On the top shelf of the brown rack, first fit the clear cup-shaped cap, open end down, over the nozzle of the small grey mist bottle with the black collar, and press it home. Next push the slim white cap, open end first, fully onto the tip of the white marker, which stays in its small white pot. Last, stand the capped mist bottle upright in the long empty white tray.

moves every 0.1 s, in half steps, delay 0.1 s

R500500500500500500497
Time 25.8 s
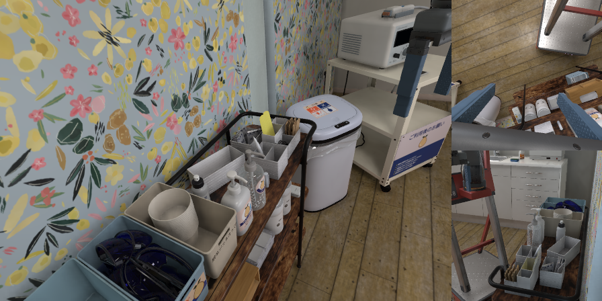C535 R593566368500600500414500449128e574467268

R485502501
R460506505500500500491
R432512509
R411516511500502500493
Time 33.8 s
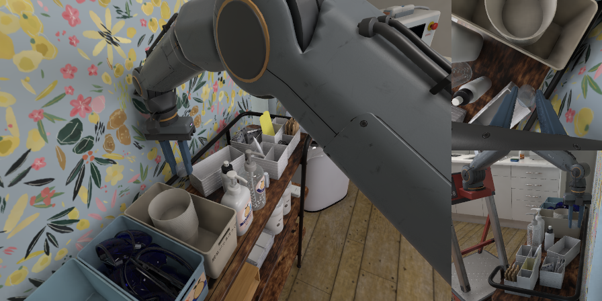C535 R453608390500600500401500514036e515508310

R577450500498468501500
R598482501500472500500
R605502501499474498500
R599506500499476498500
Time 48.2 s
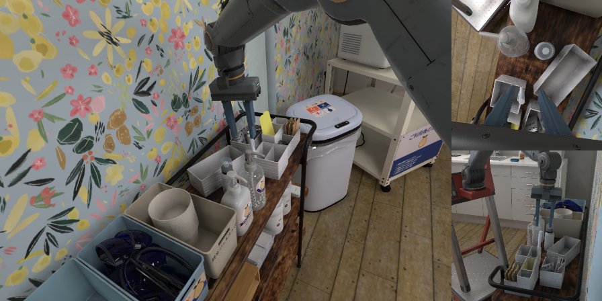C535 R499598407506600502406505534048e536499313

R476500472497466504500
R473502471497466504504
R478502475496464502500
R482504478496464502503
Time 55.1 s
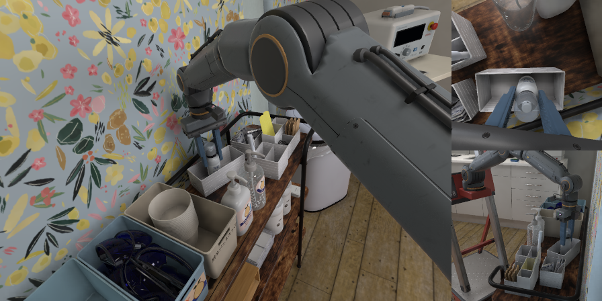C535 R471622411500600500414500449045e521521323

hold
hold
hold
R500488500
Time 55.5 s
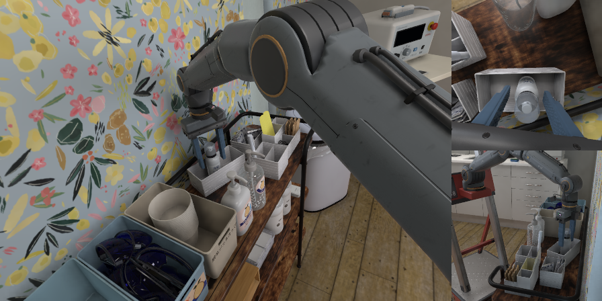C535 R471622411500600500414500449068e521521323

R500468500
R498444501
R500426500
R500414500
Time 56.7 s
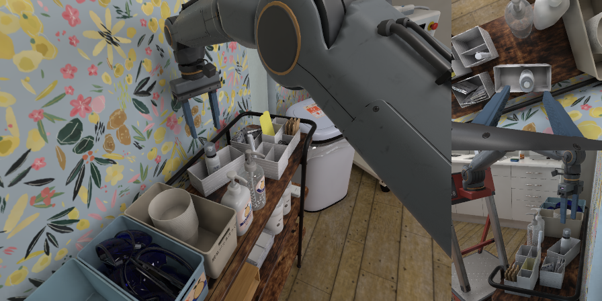C535 R471593411500600500414500449068e523514320

hold
hold
hold
hold
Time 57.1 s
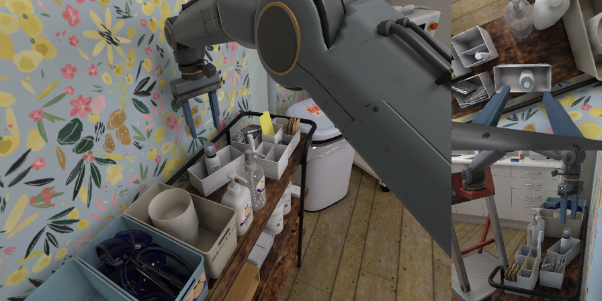C535 R471593411500600500414500449068e523514320

hold
hold
hold
hold
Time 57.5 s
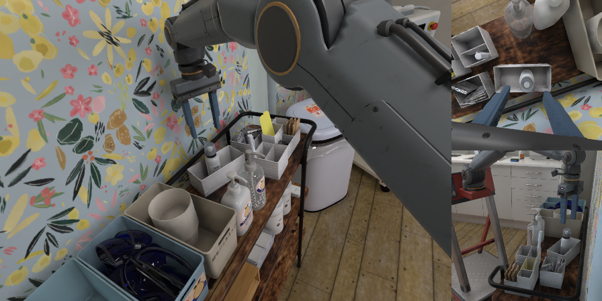C535 R471593411500600500414500449068e523514320

done
